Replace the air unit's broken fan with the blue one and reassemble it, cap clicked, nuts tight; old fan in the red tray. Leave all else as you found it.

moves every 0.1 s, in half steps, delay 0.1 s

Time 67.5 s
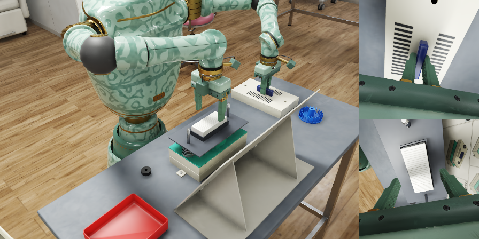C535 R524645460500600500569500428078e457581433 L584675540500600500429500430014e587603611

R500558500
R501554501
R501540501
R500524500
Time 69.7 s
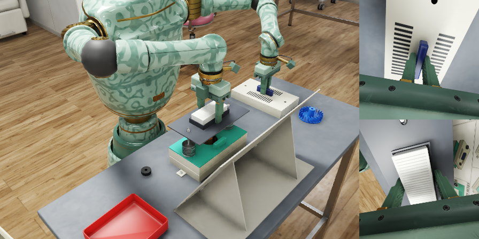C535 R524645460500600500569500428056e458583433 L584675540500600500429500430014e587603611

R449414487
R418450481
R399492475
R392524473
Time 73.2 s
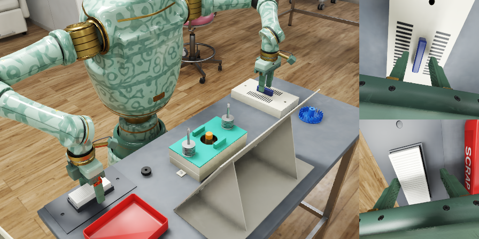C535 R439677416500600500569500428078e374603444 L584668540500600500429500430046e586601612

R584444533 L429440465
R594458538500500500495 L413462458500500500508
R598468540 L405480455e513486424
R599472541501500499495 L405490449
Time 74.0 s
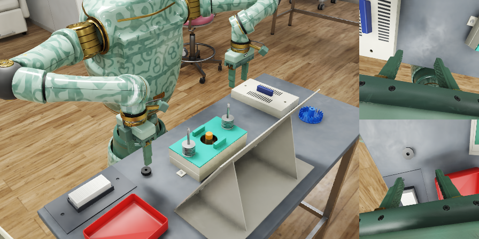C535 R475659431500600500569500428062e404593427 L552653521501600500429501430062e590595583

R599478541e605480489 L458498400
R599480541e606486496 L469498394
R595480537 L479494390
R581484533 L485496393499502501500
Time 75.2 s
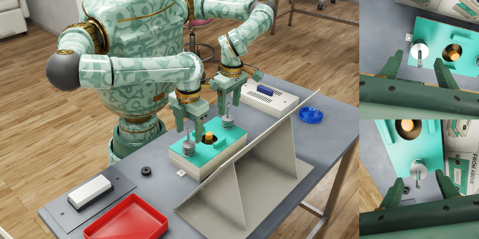C535 R508653444500600500570500428062e438587426 L540652478500600500428500431062e575594541

hold
R497532503 L499532501
R496562501 L496564501
R497562500 L497564500
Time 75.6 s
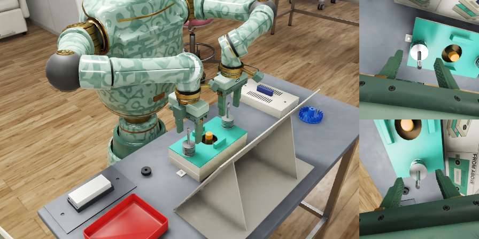C535 R507655444500600500570500429062e438588426 L540654478500600500428500431062e575596541

R500538500 L500540500
R499516501 L500516503
R499506501
L500500500
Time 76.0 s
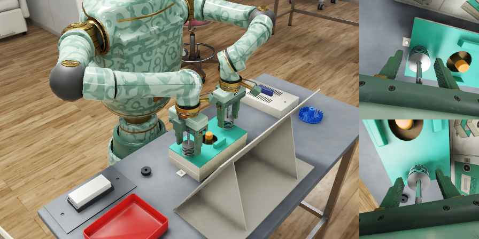C535 R507665444500600500570500429062e439594425 L540664478500600500428500431062e575602541

R499498501500500500460 L500500500500500500460
R499498501500500500460 L499500501500500500460
R499498501500500500460 L499498501500500500460
R500498500500500500490 L500498500500500500490
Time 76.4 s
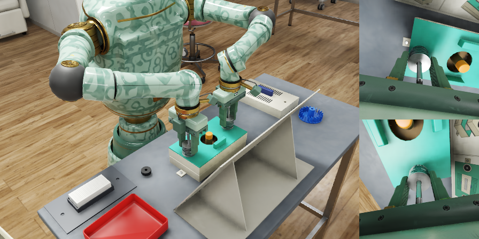C535 R507665444500600500570500429039e439594425 L540664478500600500428500431039e575602541

R500498500500500500490 L500498500500500500490
R501498501500500500490 L499498501500500500490
hold
hold
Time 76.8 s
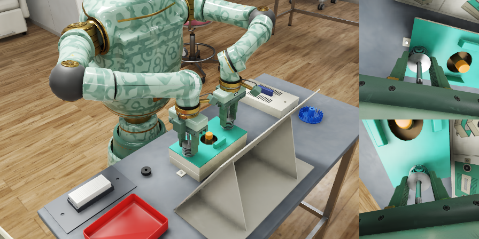C535 R507665444500600500570500429039e439594425 L540664477500600500428500431039e574602541

R499500501
hold
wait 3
R499468501 L499468501
R499436501 L499434501
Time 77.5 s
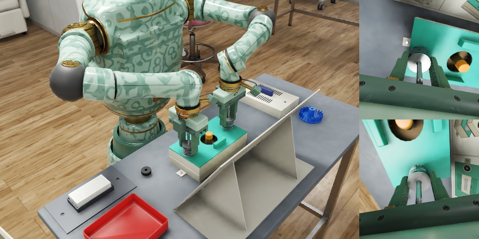C535 R507664444500600500570500429039e439594425 L540664478500600500428500431039e574602541

R499416501 L499414501
R499414501 L499412501
R500412500500504500500 L499410501
R500412497500508500500 L504412504
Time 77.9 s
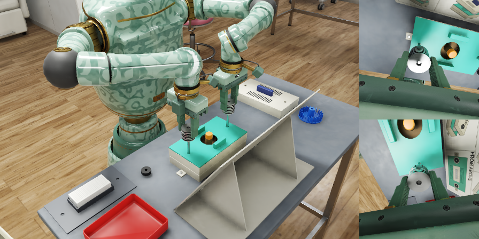C535 R507647444500600500570500428039e437586426 L540647478500600500428500430039e574592541

R500420483500516500500 L528426515
R501442463500526500500 L554450526
R500494442500532500500 L575498533
R498548428499536501500 L585540535
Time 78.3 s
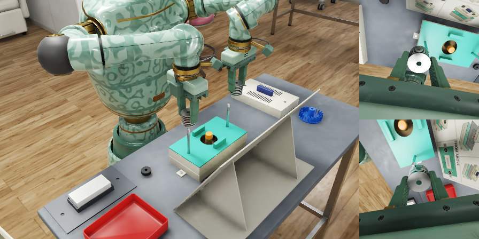C535 R507633438501600500559500419039e436578428 L548633481500600500428500431039e576583546

R484578427499538501500 L590564531
R466586438500538500500 L590570522
R446586455500538500500 L587570514
R436586467499538499500 L588570502
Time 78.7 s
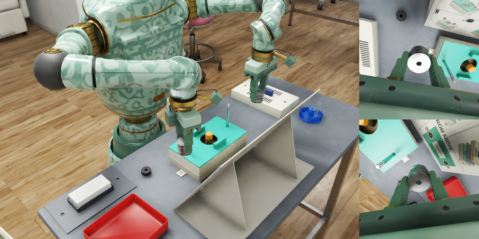C535 R502649424500600501535501406039e432586425 L566647487499600500428500431039e583589556

R441592479499538499500 L588570491
R452598485500536500500 L587570481
R471594492501532501500 L584572475
R485584495500528500500 L579574473
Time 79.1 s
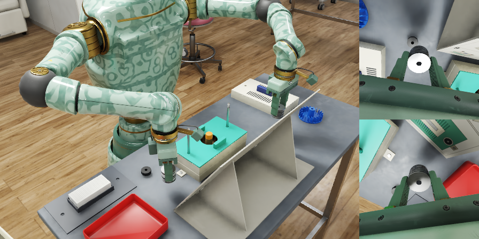C535 R491669420500600500508500400039e421597424 L585662484499600500428500431039e584597557

R494558500500518500500 L563576479
R499532501 L541572486
R500512503 L520552492
R500504500 L504528496
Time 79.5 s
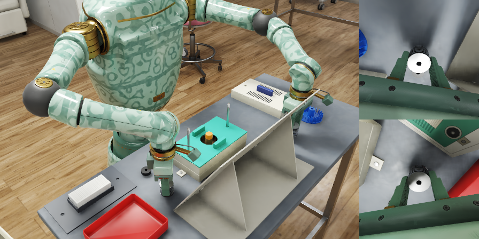C535 R490681420500600501498501400039e421604424 L597678480499600500428500431039e580607550

R500500500 L499512499
R499502501500500500523 L499508499500500500523
hold
hold
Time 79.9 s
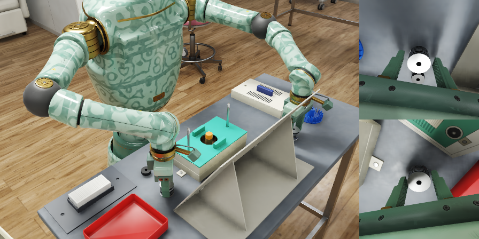C535 R490681420500600500498500400061e422604424 L597681480500600500428500431062e579609548

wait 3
R500498500
L499498501
hold
R499496501
hold
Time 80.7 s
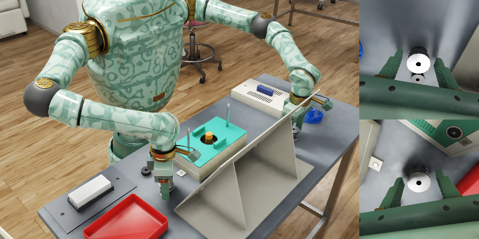C535 R490681420500600500498500400062e422604424 L597681480500600500428500430062e579610548

hold
hold
L491462503499510499500
L479426506499524499516
L449418516500540500500
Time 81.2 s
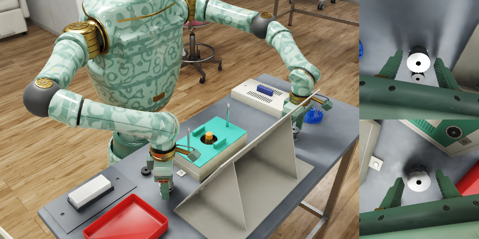C535 R490681420500600500498500400062e421604424 L596678480500600500426500432062e580608549

L419436525501552501531
L399456530500558500500
L390470529500560500516
L388478521501560501500
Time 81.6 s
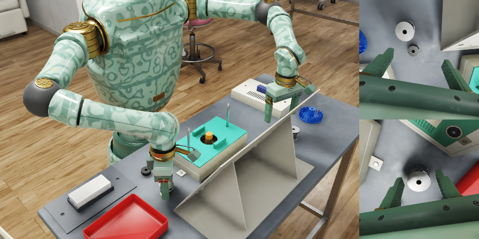C535 R490681420500600500498500400062e421604424 L582664484501600499408500461094e584598556

L385482507501560501500
L384482488501560501500
L386480470501560501500
L392480453501558501500
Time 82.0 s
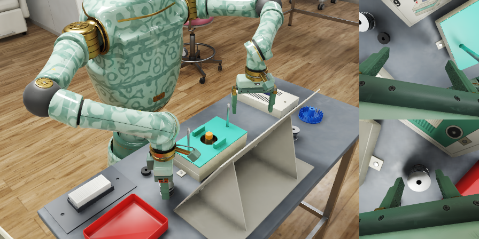C535 R490681420500600500498500400062e421604424 L558660486500600499400500504110e582594554

L398480442500558500500
L404480434500558500500
L410482428500558500500
L421482428500554500500
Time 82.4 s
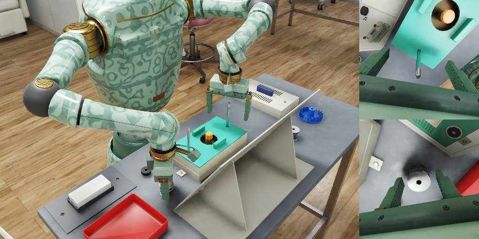C535 R490681420500600500498500400062e421604424 L537656474500600500411500545110e571591537

L433484434499548501500
L459490459499530501500
hold
hold
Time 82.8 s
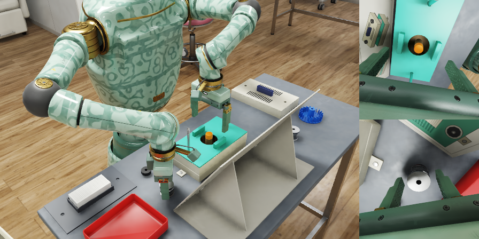C535 R490681419500600500498500400062e421604424 L523653461500600501430500572110e557589525

hold
hold
L499500501
L500512503
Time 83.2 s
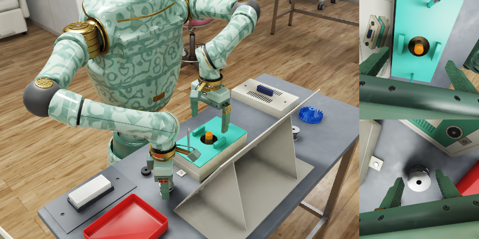C535 R490681420500600500498500400062e421604424 L524653461500600500430500572110e557589525

L501536501
L503554500
L503562500e502548496
L501552501e501540499
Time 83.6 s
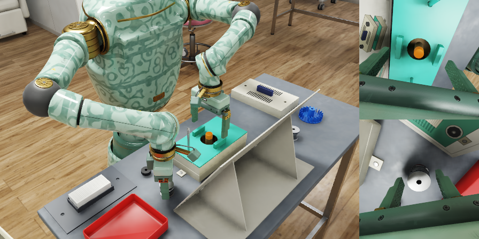C535 R490681420500600500498500400062e421604424 L524660461500600500430500572110e557593524

L499534501
L500516500
L500506500
hold
